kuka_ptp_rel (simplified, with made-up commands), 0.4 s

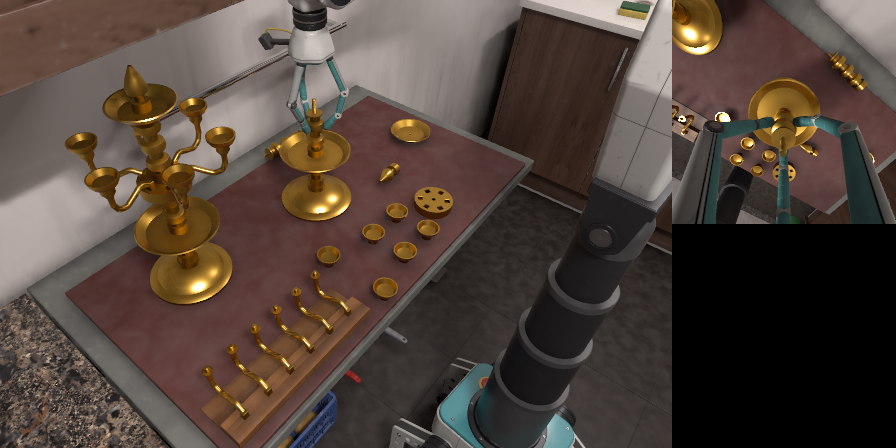R joints 101 3 -111 86 104 -71 159, 563 123 216, -1 0 -100, 18 -98 0, 32, tips 0 -22 198, 19 11 198, -20 11 199. Torso joints 536. Base. Camera -80 708 791, 50 -50 -70, -71 -71 1

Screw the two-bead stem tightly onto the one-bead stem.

PTP_REL {A1 -0.05, A2 -0.01, A3 0.03, A4 -0.07, A5 -0.01, A6 -0.04, A7 -0.05}
SET_thumb({thumb_x 0.0, thumb_y -21.4, thumb_z 6.3})
SET_index({index_x 28.7, index_y 12.6, index_z 11.0})
SET_middle({middle_x -27.8, middle_y 18.2, middle_z 11.4})
